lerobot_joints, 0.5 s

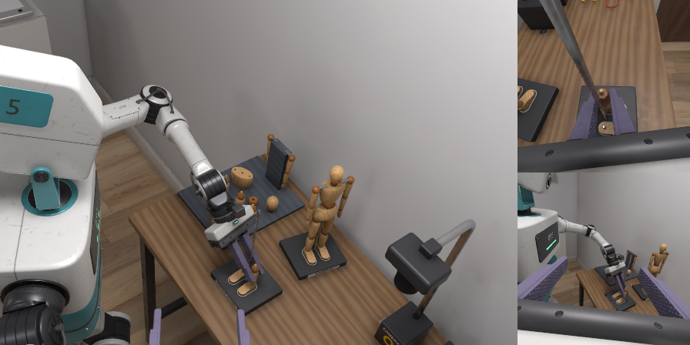R joints 20 69 21 105 -30 89 -42, 335 -264 444, 6 98 -21, 100 -6 -3, 128. L joints 69 46 -84 114 -122 47 22, 507 50 86, 42 -52 -75, -77 -63 0, 21. Torso joints 318. Base. Camera 270 -758 1346, 17 67 -73, 99 -13 11
{"right_j1.pos": 20.0, "right_j2.pos": 69.1, "right_j3.pos": 21.2, "right_j4.pos": 105.1, "right_j5.pos": -30.4, "right_j6.pos": 89.4, "right_j7.pos": -42.4, "right_grip.pos": 100, "left_j1.pos": 68.8, "left_j2.pos": 46.2, "left_j3.pos": -84.4, "left_j4.pos": 113.5, "left_j5.pos": -121.9, "left_j6.pos": 47.3, "left_j7.pos": 22.4, "left_grip.pos": 16, "t1.pos": 317.7, "forward.pos": 0.0, "left.pos": 0.0, "turn_left.pos": 0.0}

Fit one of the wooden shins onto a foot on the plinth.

{"right_j1.pos": 20.0, "right_j2.pos": 69.1, "right_j3.pos": 21.1, "right_j4.pos": 105.1, "right_j5.pos": -30.4, "right_j6.pos": 89.4, "right_j7.pos": -42.4, "right_grip.pos": 100, "left_j1.pos": 68.3, "left_j2.pos": 46.1, "left_j3.pos": -84.5, "left_j4.pos": 113.2, "left_j5.pos": -122.4, "left_j6.pos": 46.9, "left_j7.pos": 22.4, "left_grip.pos": 27, "t1.pos": 317.7, "forward.pos": 0.0, "left.pos": 0.0, "turn_left.pos": 0.0}
